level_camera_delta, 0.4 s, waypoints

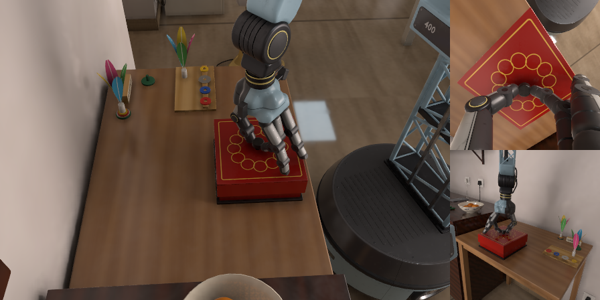R 81 708 641, 5 100 -2, 76 -5 -65, 19, tips 0 -24 175, 30 102 174, 0 19 177, -30 95 176. Base. Camera 818, 0 76 65, 100 0 0

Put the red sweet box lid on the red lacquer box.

R500523500500500500485t500525489i500507495m500462480r500500500
